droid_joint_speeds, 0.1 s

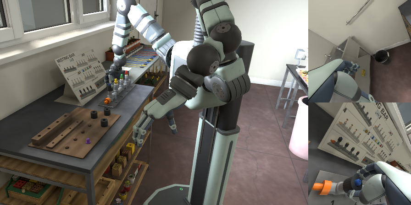R joints 146 29 -43 130 12 26 28, 275 -538 115, -1 0 -100, 26 -96 0, 27, tips 12 17 104, 20 58 106, 6 56 106, -9 36 47. L joints 160 -14 -61 125 -56 -16 -17, 406 352 344, 0 0 -100, -100 0 0, 81, tips 13 10 103, 18 -89 104, 3 -89 105, -11 -90 102. Torso joints 709. Base. Camera 631 790 662, -40 -81 -43, -91 42 5

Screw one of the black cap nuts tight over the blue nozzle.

[-0.38, -0.27, 0.56, -0.43, 0.81, -1.37, 2.00, 0.85, 0.000, 0.000, 0.000, 0.000, 0.000, 0.000, 0.000, 0.000, 0.000, 0.000, 0.000, 0.000, 0.01, -0.01, 0.00, 0.01, 0.00, 0.00, 0.00, 0.00, 0.000, 0.000, 0.000, 0.000, 0.000, 0.000, 0.000, 0.000, 0.000, 0.000, 0.000, 0.000, 0.000, 0.000, 0.000, 0.00]
